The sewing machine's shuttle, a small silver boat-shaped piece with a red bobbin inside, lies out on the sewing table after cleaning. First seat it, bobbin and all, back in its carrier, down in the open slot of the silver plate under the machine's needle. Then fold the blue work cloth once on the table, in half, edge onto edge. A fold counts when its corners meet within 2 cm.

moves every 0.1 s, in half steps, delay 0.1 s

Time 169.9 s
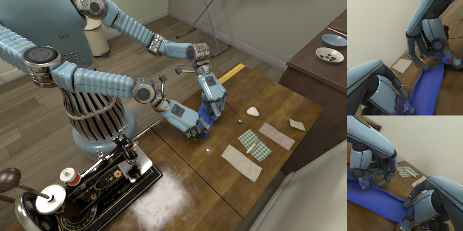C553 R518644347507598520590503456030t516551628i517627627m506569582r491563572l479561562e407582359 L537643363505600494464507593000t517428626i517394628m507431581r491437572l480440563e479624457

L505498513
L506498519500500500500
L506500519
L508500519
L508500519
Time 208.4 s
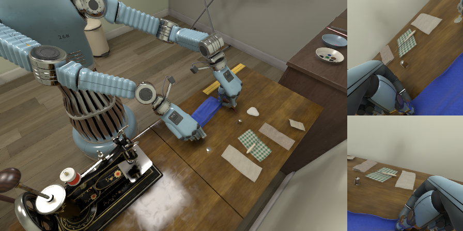C553 R522643343532588535568504427000t517574627i518597627m507569572r490563563l479561556e408583362 L553643378490596524430476567000t517426627i518403627m507431570r490437563l479440555e492605454

Ri499507500m500500506r500500503l501500502 Li499493500r500500506
Rm500500505r500500503l501500502 Lm500501505l501499502
Rm500500503l501500502 Lm500500502r500500501
Rr500500503l501500502 Lm500500502r500500501
Rm500500502r500500503l501500502
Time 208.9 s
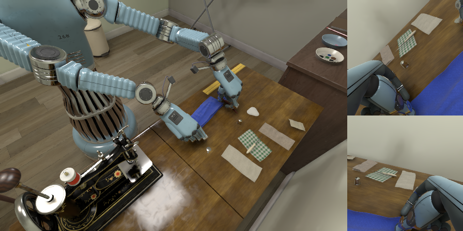C553 R522643343532588535568504427003t516569628i516608628m507570580r491563569l479560561e408583362 L554643378490596524430476567003t517431628i516392627m507430579r490437571l479439562e492605454

Rl501500502
Rm500499501 Lm500502501
Lt499498500
Rt499500500 Lt499500500
Rt499503500 Lt499498499
Lt499498499
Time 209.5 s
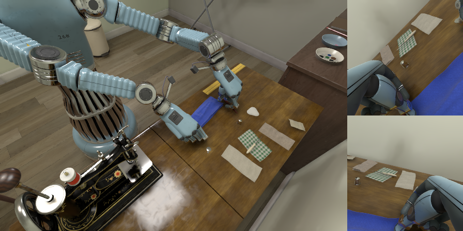C553 R522643343532588535568504427006t517567629i516609628m507571580r491563571l479560563e408583362 L554643378490596525430476567005t517433629i516392627m507429580r491437572l479439562e492605454

R500498498495500497500t499503499 L498498500497500497500
R502496498486500493500 L496496499487500487500
R503492497477500489500 L495492497479500480500t499497499
R503492497476500485500 L496492499478500476500t499496499
R505494497476500485500t499503500 L498494498478500476500
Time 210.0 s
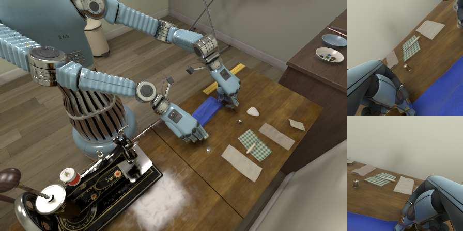C553 R523642341539589522568488428005t517568628i516609628m507571580r491563571l479560563e407583360 L554642377503599512428494569005t517432628i516392627m507429580r491437572l479439562e488610461

R506498499477498487500 L500498498476500477500t499495499
R506498501477498489500e505510513 L502496498476500477500
R506498499481498488500t499500500e510498518 L502498498479500478500
R504496499488498490500m500498501 L500498498482500482500
R502496500495500497500 L500498500489500488500t499499500
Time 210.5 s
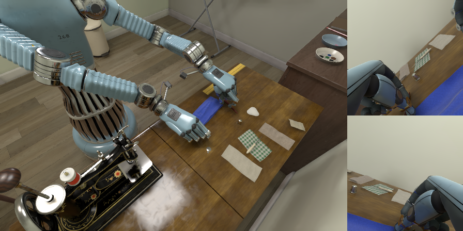C553 R526642340548588507567469433003t517570629i516609628m507570581r491563571l479560563e408585363 L555641376522597494429520568001t518429628i516392627m507429580r491437572l479439562e480618467

Lm500502501
Rt499501499 Lt498502500
hold
hold
R498500500t499500500 L498504500
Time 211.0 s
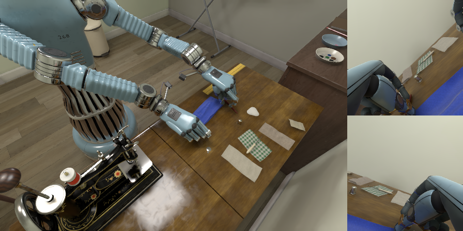C553 R526641340548587506567468433004t517568628i516608628m506570581r491563571l479560563e409585364 L555641376525596491430525567001t517429627i516392627m506431581r491437572l479439562e478621468

R498502500t498499501 L497506503
R498502500 L497508503
R498502500t499500500 L496506501
R500502500t499500499
Rt498500499 L498502500
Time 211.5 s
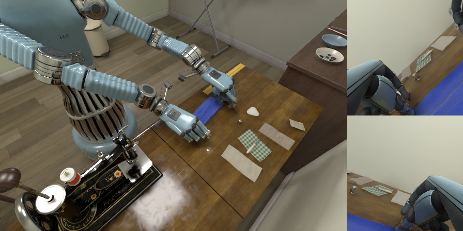C553 R525642340548587506567468433004t517568629i516608628m506569581r491563571l479560563e409585364 L554642376525596491430525567002t516430628i516392627m507431581r491437572l479439562e477622468

Rt498500499
R498498500t497499499 L500500502t499500500
R498484500t497497500 L500486502
R498470500 L498470502t499501500
R494460501498500502500t499502500e492470473 L497462503t499500500
